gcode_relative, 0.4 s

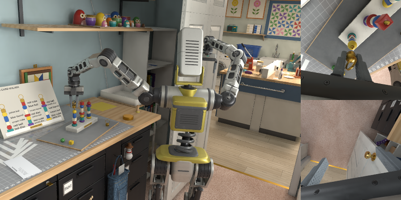R 471 -172 394, 0 0 -100, 0 100 0, 110. L 165 662 177, -1 0 -100, 19 -98 0, 21. Base. Camera -1425 215 719, 96 -1 -29, 1 -100 7

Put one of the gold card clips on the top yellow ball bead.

T2 G91 G1 X1.0 Y-0.6 Z1.0 A0.0 B-0.2 C1.2 S0.0
